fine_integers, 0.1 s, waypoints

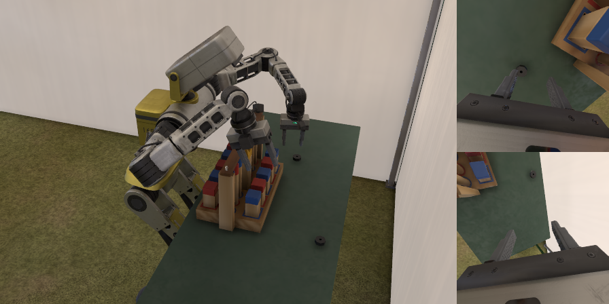R 407 -330 385, 39 0 -92, 92 2 39, 71. L 408 218 110, 0 -1 -100, -97 -25 0, 58. Base. Camera 641 -1367 1162, -25 78 -57, 95 30 0
40739,-32975,38518,19832,20217,3968,7080,40838,21825,10971,24743,-19259,40,5763,0,0,0

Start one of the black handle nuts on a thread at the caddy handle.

40766,-33039,38530,19954,20179,3911,7080,42550,24927,5963,25038,-18925,110,5763,8,-3,2
